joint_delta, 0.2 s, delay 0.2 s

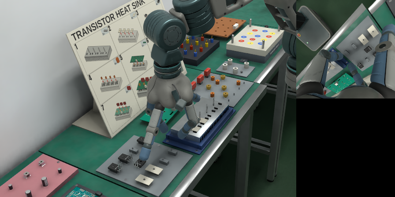R joints -1 -68 31 79 4 73 59, 398 400 81, 0 -6 -100, 100 10 0, 28, tips 0 -24 157, 124 0 138, 0 23 158, -124 0 138. Torso joints 490. Camera -91 1048 659, 56 -65 -51, -78 -62 -6

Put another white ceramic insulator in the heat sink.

R415571603369472505539499t500500500i500500500m500499500r501500500
